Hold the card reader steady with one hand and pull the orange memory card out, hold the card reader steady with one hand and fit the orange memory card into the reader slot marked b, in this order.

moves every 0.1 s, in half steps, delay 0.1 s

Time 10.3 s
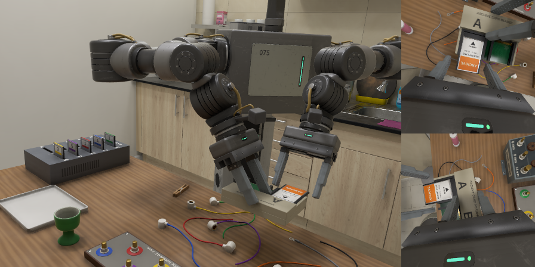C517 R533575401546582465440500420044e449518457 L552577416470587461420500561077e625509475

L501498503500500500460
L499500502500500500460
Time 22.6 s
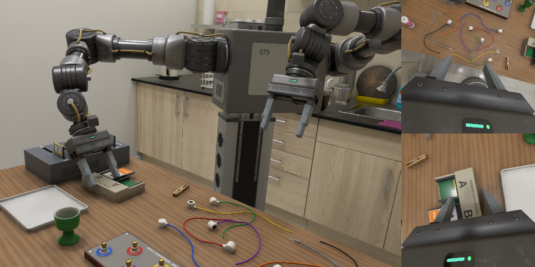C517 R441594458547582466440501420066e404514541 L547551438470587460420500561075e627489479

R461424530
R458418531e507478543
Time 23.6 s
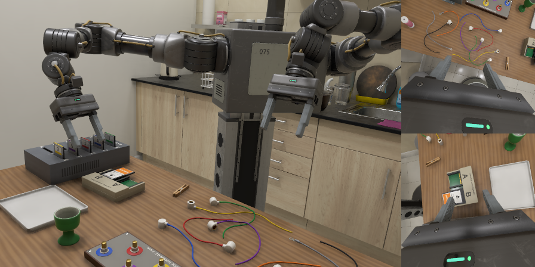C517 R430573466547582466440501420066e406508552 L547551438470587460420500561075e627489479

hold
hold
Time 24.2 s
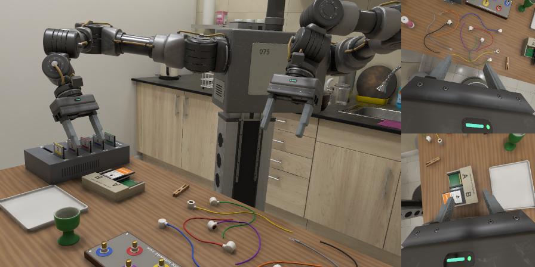C517 R430573466547582466440501420066e406508552 L547551438470587460420500561075e627489479

done
